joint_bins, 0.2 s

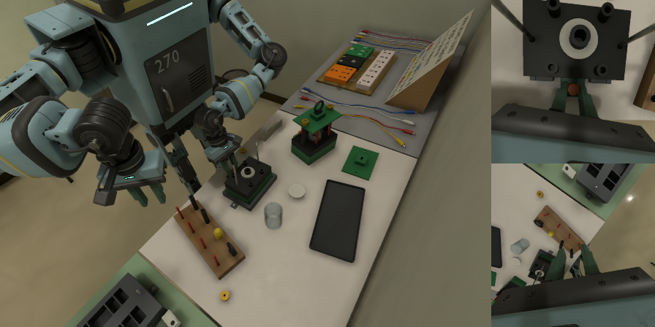R joints 88 74 -74 113 90 -98 84, 380 -392 279, 0 0 -100, -71 -71 0, 29. L joints 67 -2 -100 94 39 -85 93, 332 -101 43, 34 -5 -94, -16 -99 0, 21. Torso joints 517. Base. Camera 766 -492 731, -45 48 -75, 80 60 -10

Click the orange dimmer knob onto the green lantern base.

128 128 128 128 128 128 128 68 131 128 126 128 131 130 130 1 128 128 128 128
